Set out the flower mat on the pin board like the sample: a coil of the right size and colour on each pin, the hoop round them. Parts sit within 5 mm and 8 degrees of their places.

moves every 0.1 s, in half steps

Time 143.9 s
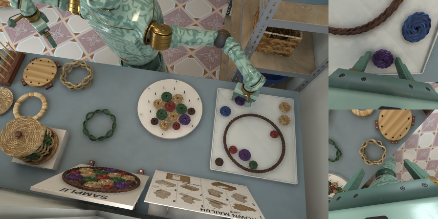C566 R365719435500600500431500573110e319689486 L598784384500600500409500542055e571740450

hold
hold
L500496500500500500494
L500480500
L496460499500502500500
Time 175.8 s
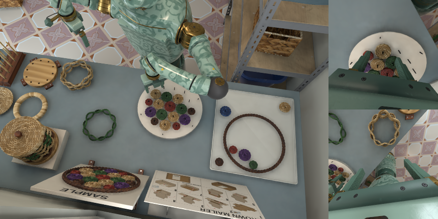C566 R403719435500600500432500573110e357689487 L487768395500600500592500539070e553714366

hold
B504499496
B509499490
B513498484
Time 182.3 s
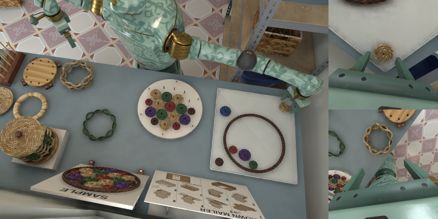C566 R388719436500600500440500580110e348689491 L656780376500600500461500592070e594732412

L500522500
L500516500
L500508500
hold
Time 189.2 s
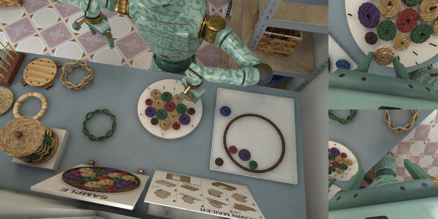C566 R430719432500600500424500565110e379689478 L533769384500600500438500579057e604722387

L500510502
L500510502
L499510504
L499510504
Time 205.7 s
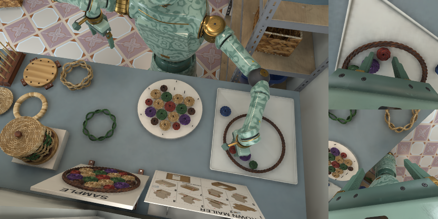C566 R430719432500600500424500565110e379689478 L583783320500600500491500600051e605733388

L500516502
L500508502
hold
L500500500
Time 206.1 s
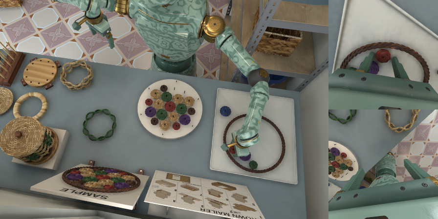C566 R430719432500600500424500565110e379689478 L583785320500600500491500600051e605734389

L500500500500500500480
hold
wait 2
L500496502
L500478502500500500504
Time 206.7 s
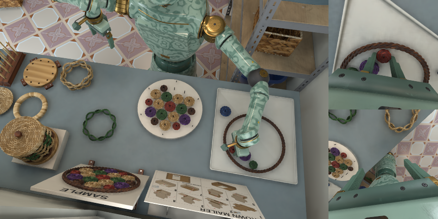C566 R430719432500600500424500565110e379689478 L583785320500600500491500600038e605734389

L499456504500498500500
L490432517500488500500
L477422533500478500500
L460440557500470500500
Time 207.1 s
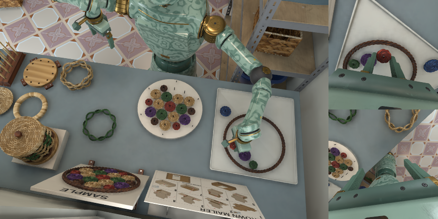C566 R430719432500600500424500565110e379689478 L580772324500600499483501598038e607729390

L442470579502466500500
L437490590502464500500
L437496590502462502500
L437500590502460502500
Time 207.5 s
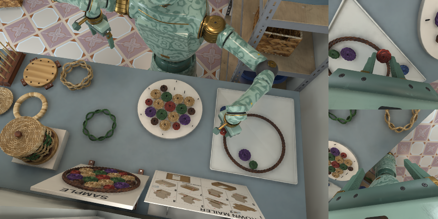C566 R430719432500600500424500565110e379689478 L568768341501600499458501591038e613726395

L435500588502460502500
L435500586502462502500
L437500586502462502500
L437498588502462500500
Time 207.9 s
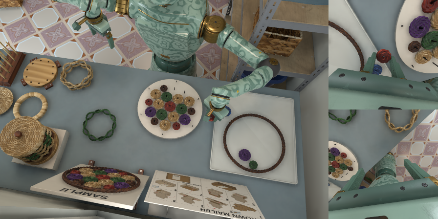C566 R430719432500600500424500565110e379689478 L554769359500600499434501575038e615724396

L437500588502462500500
L435500590502462502500
L432500591502462502500
L432500591502462502500
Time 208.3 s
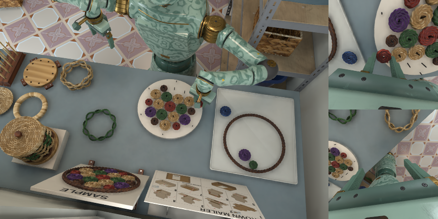C566 R430719432500600500424500565110e379689478 L541769377500600499416501555038e610723392

L435502590500464502500
L442506581502472500500
L450512570502478500500
L465516548502486502500
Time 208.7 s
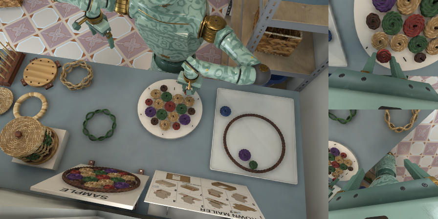C566 R430719432500600500424500565110e379689478 L529770394501600500407501536038e599720384

L480518529500492502500
L490514515
hold
hold
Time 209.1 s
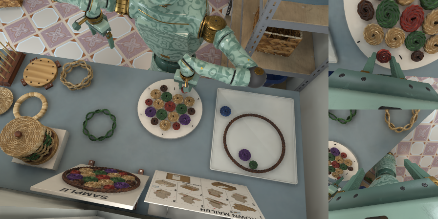C566 R430719432500600500424500565110e379689478 L526773397500600500405500532038e596721382

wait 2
L502500502
L502502502
L502506502
L502510502
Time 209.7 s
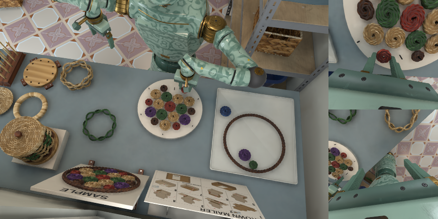C566 R430719432500600500424500565110e379689478 L526773398500600500405500532038e596721382

L500512502
L500512500
L500510500
L500510500
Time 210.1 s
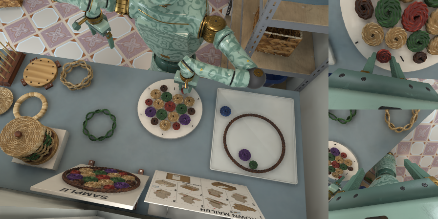C566 R430719432500600500424500565110e379689478 L526776398500600500405500532038e596723382

L500510500
L502512502
L502512502
L500510500
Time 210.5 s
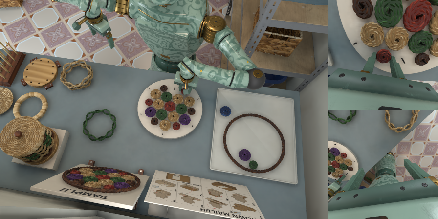C566 R430719432500600500424500565110e379689478 L526779398500600500405500532038e596724382

L500510500
L500510502
L500510502
hold
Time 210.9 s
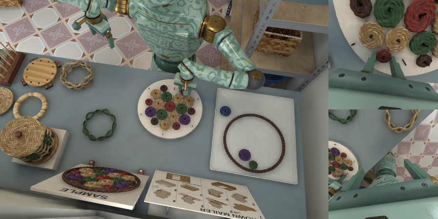C566 R430719432500600500424500565110e379689478 L526781398500600500405500532038e596726382

hold
hold
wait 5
L502500500500500500510
L502500500500500500506
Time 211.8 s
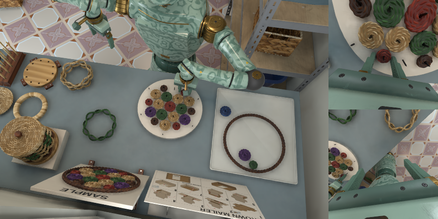C566 R430719432500600500424500565110e379689478 L526781398500600500405500532048e596726382

L500498500
hold
L500490502
L500472502
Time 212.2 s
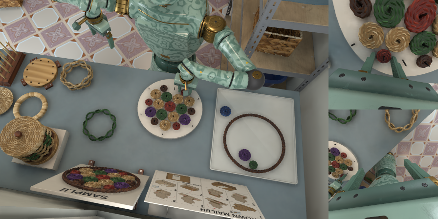C566 R430719432500600500424500565110e379689478 L526780398500600500405500532044e596726382

L507454493
L524442473
L544446450500498500500
L560466430
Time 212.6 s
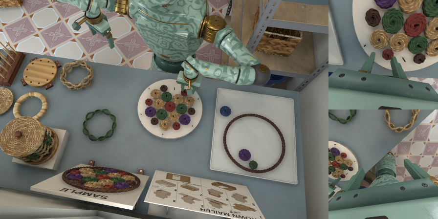C566 R430719432501600500424500565110e379689478 L531770392500600500405500532044e602720386

L568486417500496500500
L571496413
L571500413500498498500
L573500411500498498500
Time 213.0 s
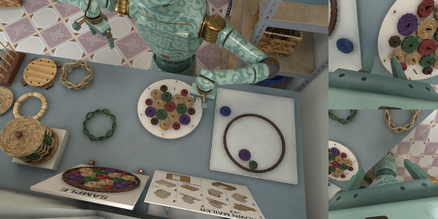C566 R430719432501600500424500565110e379689478 L545768374500600500405499530044e613721395

L573500413500496498525
L573500413498496500500
L571500411498496500500
L571500413
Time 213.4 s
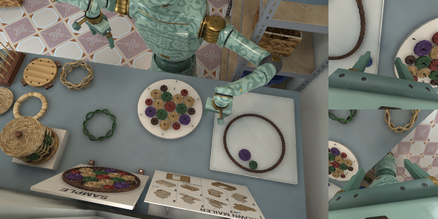C566 R430719432500600500424500565110e379689478 L560768356499600501404499528069e617723399

L571502413498496498500
L569502413498496498500
L571500411
L571500413498496498500
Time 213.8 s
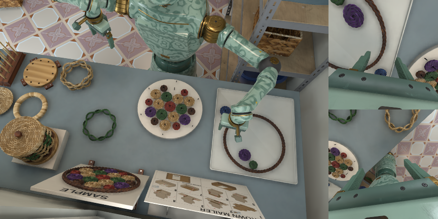C566 R430719432500600500424500565110e379689478 L575768337499600501403499525069e615723396

L571502413
L567508413498498500500
L562520420498498500500
L549536438498498498500
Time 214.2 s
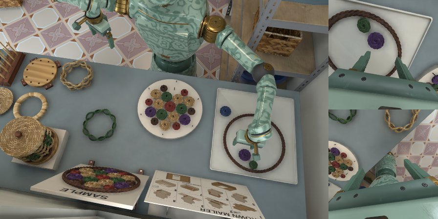C566 R430719432500600500424500565110e379689478 L590770319499600501403498523069e606725388

L532546458
L516544476498498498500
L505532491
L500516498
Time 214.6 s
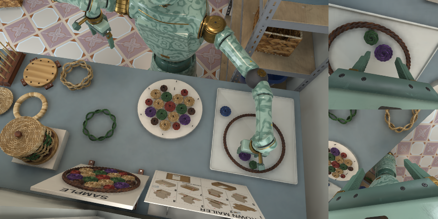C566 R430719432500600500424500565110e379689478 L595779313499600501402499522069e600728385

L500504500
hold
hold
L498506500
L498514500
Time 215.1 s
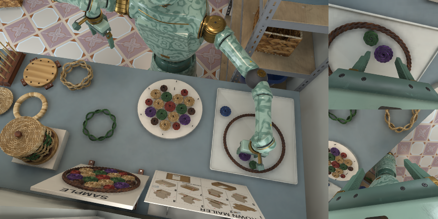C566 R430719432500600500424500565110e379689478 L595780313500600500402500522069e600728385

L498520500
L500520502
L500514502
L500508500
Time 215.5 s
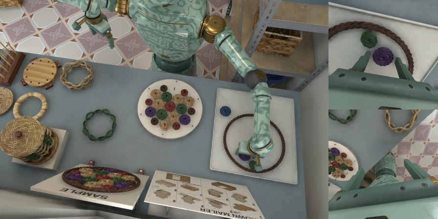C566 R430719432500600500424500565110e379689478 L594784313500600500402500522069e600730385

hold
hold
L502498502500500500480
hold
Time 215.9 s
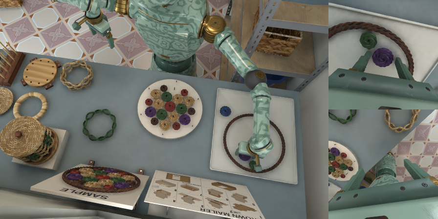C566 R430719432500600500424500565110e379689478 L594784313500600500402500522058e600730385

hold
hold
L500496502
L500478502
L497458504
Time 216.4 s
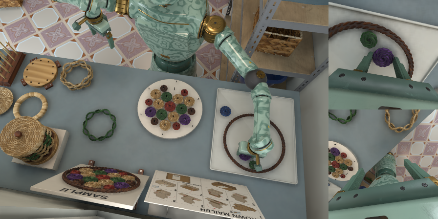C566 R430719432500600500424500565110e379689478 L594783313500600501402500522057e600729385

L486436514498502500500
L471426530498506500500
L454442554500506500500
L435470572502508500500e545484537
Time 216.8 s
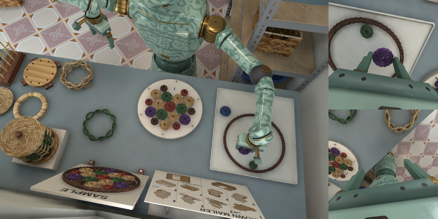C566 R430719432500600500424500565110e379689478 L588770319500600499403501525057e606725389

L428492581502508500500
L423498584502508502500
L423500584502508502500
L426500582502508500500
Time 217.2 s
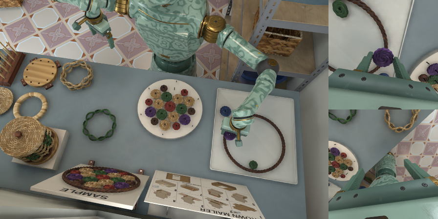C566 R430719432500600500424500565110e379689478 L573769336500600499405501531057e614724395

L426500582504508501500
L424500582502510500500
L423500584502510502500
L423500584502510502500
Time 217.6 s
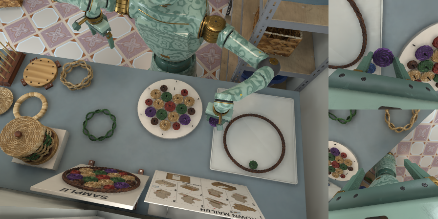C566 R430719432500600500424500565110e379689478 L557769353501600499407501537057e614723396

L424500582502508500500
L423500584502508500500
L423500584502510500500
L423500584502510502500
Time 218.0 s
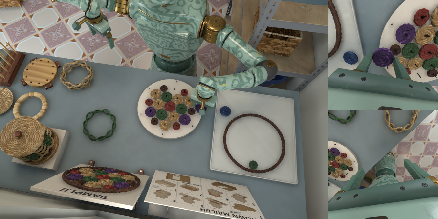C566 R430719432500600500424500565110e379689478 L541769370501600499410501543057e609722391

L423500584502508502500
L424500582502508500500
L423500584502508500500
L426502580500508502500
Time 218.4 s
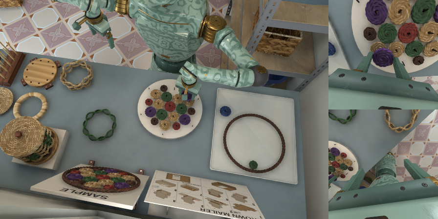C566 R430719432500600500424500565110e379689478 L525769388501600500412501548057e596720382

L435504572500506502500
L447508561
L462512543502502500500
L476516527
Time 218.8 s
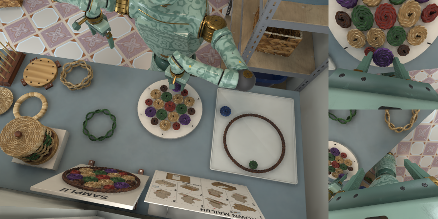C566 R430719432500600500424500565110e379689478 L514771400501600500414501551057e582718376

L488510512
hold
hold
hold
L500500500
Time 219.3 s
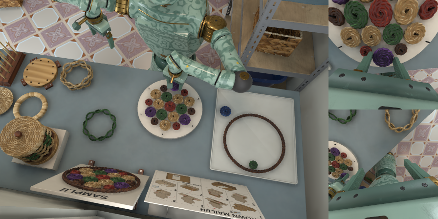C566 R430719432500600500424500565110e379689478 L512772401500600500414500551057e579719376

L500502500
L500506500
L500508502
L500510502
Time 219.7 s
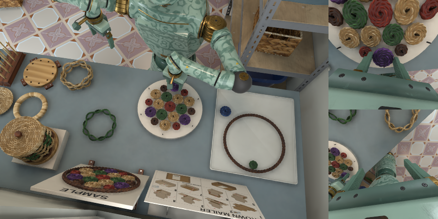C566 R430719432500600500424500565110e379689478 L512773401500600500414500551057e579720376

L500512500
L502512500
L502510500
L500510502
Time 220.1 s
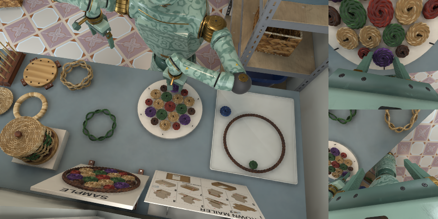C566 R430719432500600500424500565110e379689478 L512776401500600500414500551057e579721375

L500510502
L500510502
L502510500
L500512500
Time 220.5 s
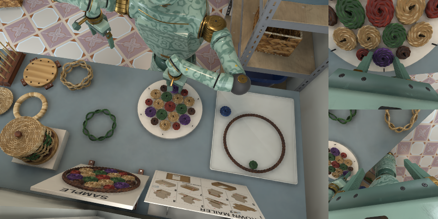C566 R430719432500600500424500565110e379689478 L512778401500600500414500551057e579723375

hold
L500498500
hold
hold
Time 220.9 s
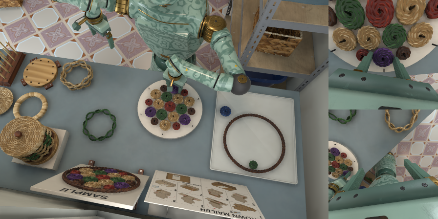C566 R430719432501600500424500565110e379689478 L512778401500600500414500551057e579723375

L502500502
hold
hold
hold
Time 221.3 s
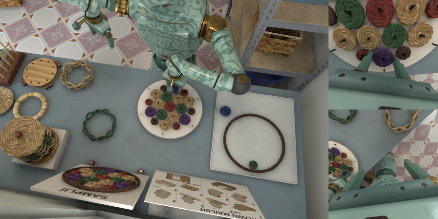C566 R430719432500600500424500565110e379689478 L512779401500600500414500551057e579723375

L500500500500500500510
L500500500500500500505
hold
hold
L500496502
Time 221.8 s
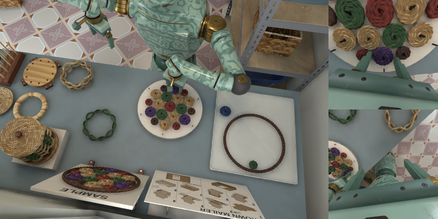C566 R430719432500600500424500565110e379689478 L512779401500600500414500551062e580724375

L500478502
L505460497
L526452475
L551458453500496500500
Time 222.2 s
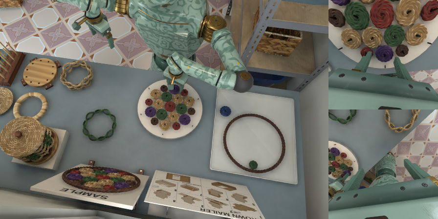C566 R430719432501600500424500565110e379689478 L514772399500600500414500551062e583719377

L568474435500494500500
L577488424500492500500
L580496422500492500500
L582500421500490498500
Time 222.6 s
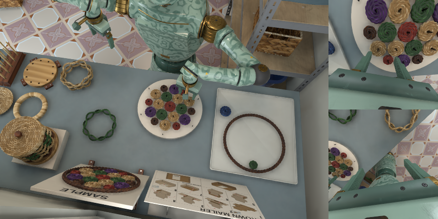C566 R430719432501600500424500565110e379689478 L529768384499600500412499547062e602719386

L582500421498490498500
L582500421498492498467
L582500421500492500500
L580500420500490500500
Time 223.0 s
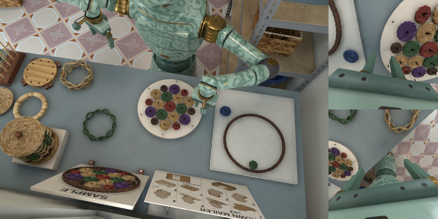C566 R430719432501600500424500565110e379689478 L547768367499600501409499541029e613721394

L580500420498490498500
L580502420498492498500
L580506420498492498500
L575514426498492500500
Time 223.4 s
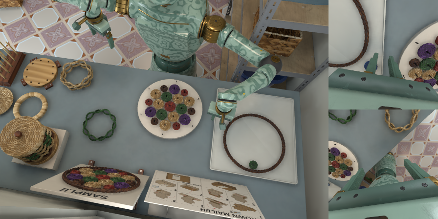C566 R430719432501600500424500565110e379689478 L563769350500600501406500535029e616723398

L561530440498492500500
L545544454
L526546473498498498500
L510538487
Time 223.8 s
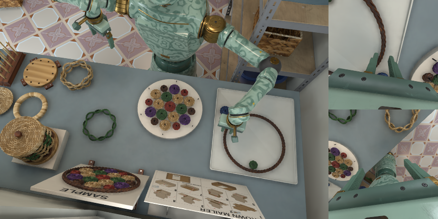C566 R430719432500600500424500565110e379689478 L574777341500600500405499531029e616725398

L503520496
L500506500
L500500502500498500500
hold
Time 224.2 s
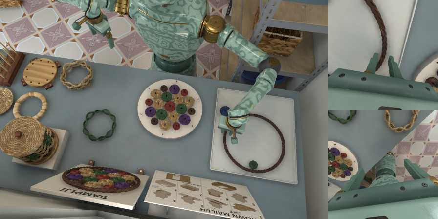C566 R430719432500600500424500565110e379689478 L574779340500600500405500531029e616726398

hold
L500508502
L498516502
L500524502
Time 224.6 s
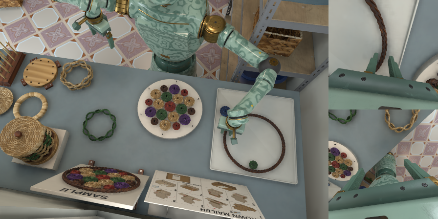C566 R430719432500600500424500565110e379689478 L574781340500600500405500530029e616726398

L500524500
L500518500
L500508500
L500502502
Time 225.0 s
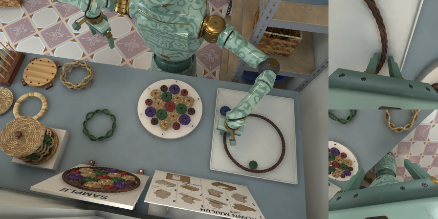C566 R430719432500600500424500565110e379689478 L574785340500600500405500530029e616727398

L500500502
hold
L500498500500500500471
hold
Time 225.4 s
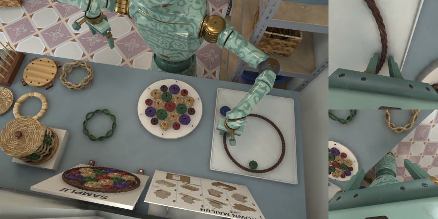C566 R430719432500600500424500565110e379689478 L574785340500600500405500530027e616727398

hold
hold
L500496502
L500482502
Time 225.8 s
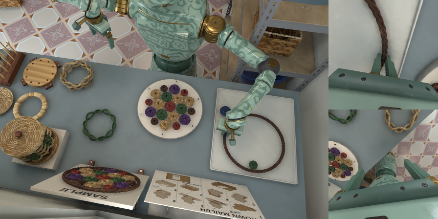C566 R430719432500600500424500565110e379689478 L573785340500600500405500531013e616727398

L502464500
L500442502
L493430505
L471430516500502500500
